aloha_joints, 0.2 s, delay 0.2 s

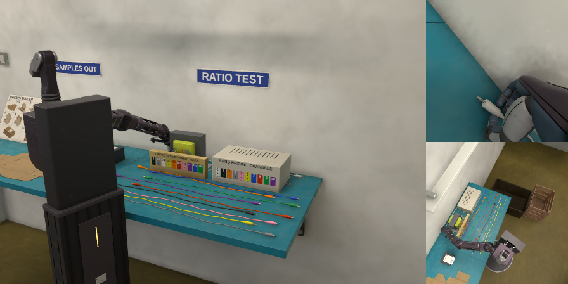R joints 73 53 128 49 -72 -32 -54, 220 -757 -3, -13 -5 -99, 34 -94 1, 8, tips 14 24 90, 15 54 91, 6 36 63, -8 34 55, -18 33 50. Torso joints 637. Base. Camera -1280 645 724, 62 -72 -30, -76 -65 0
[1.271, 0.922, 2.238, 0.852, -1.250, -0.555, -0.949, 0.10, 0.014, 0.024, 0.090, 0.015, 0.054, 0.091, 0.006, 0.036, 0.063, -0.008, 0.034, 0.055, -0.018, 0.033, 0.050, 0.637, 0.000, 0.000, 0.000]

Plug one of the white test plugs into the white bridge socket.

[1.251, 0.927, 2.249, 0.832, -1.265, -0.556, -0.924, 0.02, 0.014, 0.029, 0.090, 0.015, 0.050, 0.092, 0.006, 0.036, 0.063, -0.008, 0.033, 0.055, -0.018, 0.033, 0.050, 0.637, 0.000, 0.000, 0.000]
